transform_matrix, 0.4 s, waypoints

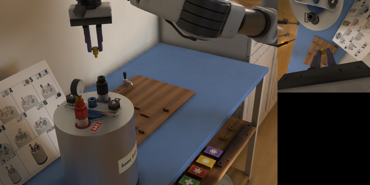R 723 183 372, 0 -1 -100, 89 45 -1, 19. Base. Camera 215 1001 776, 36 -78 -51, -92 -39 -5
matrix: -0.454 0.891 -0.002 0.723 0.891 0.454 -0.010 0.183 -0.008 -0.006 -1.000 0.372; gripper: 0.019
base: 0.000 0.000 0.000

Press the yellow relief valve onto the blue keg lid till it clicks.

matrix: -0.446 0.895 -0.007 0.665 0.895 0.446 -0.002 0.313 0.001 -0.007 -1.000 0.377; gripper: 0.000
